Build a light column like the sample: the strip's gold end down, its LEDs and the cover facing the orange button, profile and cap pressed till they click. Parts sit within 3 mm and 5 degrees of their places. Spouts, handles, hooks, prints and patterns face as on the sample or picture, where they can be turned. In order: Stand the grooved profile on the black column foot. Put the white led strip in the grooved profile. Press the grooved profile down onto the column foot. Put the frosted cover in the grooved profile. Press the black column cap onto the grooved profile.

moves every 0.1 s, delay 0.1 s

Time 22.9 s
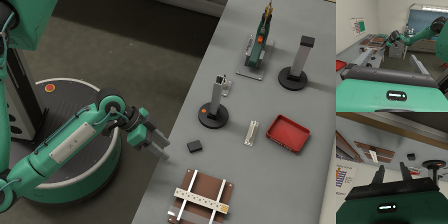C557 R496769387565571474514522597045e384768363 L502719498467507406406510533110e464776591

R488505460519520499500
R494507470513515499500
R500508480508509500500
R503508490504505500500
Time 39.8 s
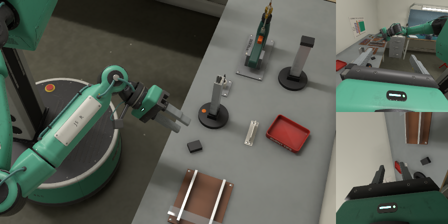C557 R508742394582547467457588521045e399735347 L502719498467507406406510533110e464776591

R482515473531519497500
R482517473530520497500
R482518473529521498500
R482520473529522498500
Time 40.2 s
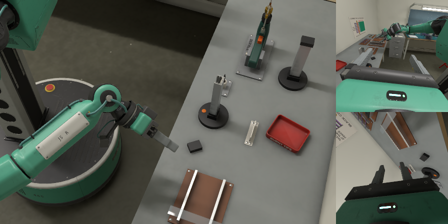C557 R500750381575559470477566571045e382728343 L502719498467507406406510533110e464776591

R483520474528523498500
R482522474528524499500
R482523473527524499500
R485524474524523499500
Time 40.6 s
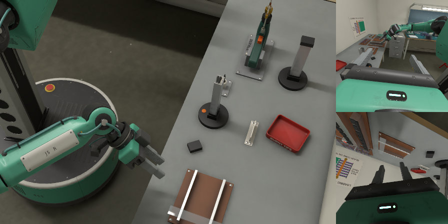C557 R493759369567569473506531595045e372718341 L502719498467507406406510533110e464776591

R488525477522521499500
R494523481517517500500
R498520485511512500500
R502514492506506500500
